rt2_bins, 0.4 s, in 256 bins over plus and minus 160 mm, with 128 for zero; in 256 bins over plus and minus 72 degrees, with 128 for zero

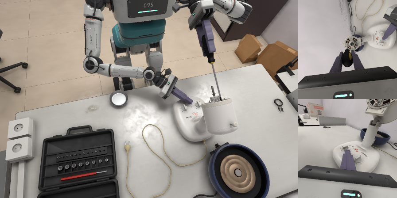R 571 127 58, 64 70 -33, 74 -67 1, 0. L 521 131 376, 91 0 -41, -41 5 -91, 33. Camera 903 -253 845, -44 19 -88, 28 96 7

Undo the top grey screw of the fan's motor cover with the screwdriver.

0 128 128 128 128 128 128 255 123 128 130 165 131 112 255
